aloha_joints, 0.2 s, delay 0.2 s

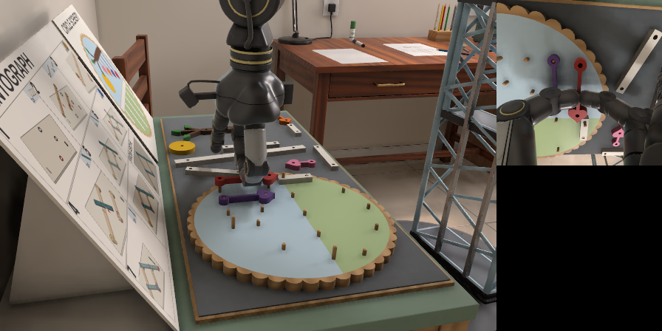R joints -62 96 -56 89 -87 -55 -114, 676 250 806, 0 -5 -100, -9 -99 5, 0, tips 0 -12 158, 30 112 167, 0 9 160, -30 110 168. Torso joints 776. Camera 882 869 1123, -29 -86 -42, -95 31 2
[-1.077, 1.671, -0.980, 1.545, -1.519, -0.955, -1.984, 0.00, 0.000, -0.012, 0.158, 0.030, 0.112, 0.167, 0.000, 0.009, 0.160, -0.030, 0.110, 0.168, 0.776]

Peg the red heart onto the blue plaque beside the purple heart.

[-1.071, 1.684, -0.972, 1.531, -1.512, -0.945, -1.981, 0.00, 0.000, -0.009, 0.156, 0.030, 0.112, 0.168, 0.000, 0.005, 0.158, -0.030, 0.110, 0.168, 0.776]
